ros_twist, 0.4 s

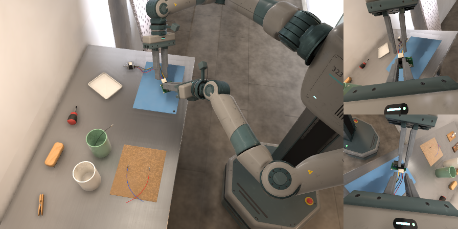R 432 -541 1011, 28 47 -83, 94 3 34, 27. L 436 -489 1001, 21 -81 -54, -94 -2 -34, 13. Camera 834 91 1851, -32 -45 -83, -81 58 0

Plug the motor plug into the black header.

right_twist: {linear: {x: -0.001, y: -0.003, z: -0.002}, angular: {x: 0.02, y: 0.00, z: 0.00}}
right_gripper: {position: 0.027}
left_twist: {linear: {x: 0.000, y: 0.000, z: 0.000}, angular: {x: 0.00, y: 0.00, z: 0.00}}
left_gripper: {position: 0.000}
